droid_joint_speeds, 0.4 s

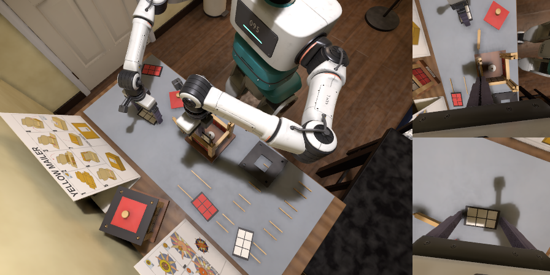R joints 97 12 -118 59 -70 72 19, 583 -111 20, 0 0 -100, 38 -92 0, 113. L joints 104 34 -88 93 -77 99 -16, 474 154 200, 0 0 -100, -97 -24 0, 3. Torso joints 373. Base. Camera 601 396 894, -18 -29 -94, -83 56 -1

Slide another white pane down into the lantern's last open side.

[0.00, 0.00, 0.00, 0.00, 0.00, 0.00, 0.00, 0.30, -0.17, 0.04, -0.08, 0.11, -0.15, -0.17, 0.02, 1.00, 0.000, 0.000, 0.000, 0.000]
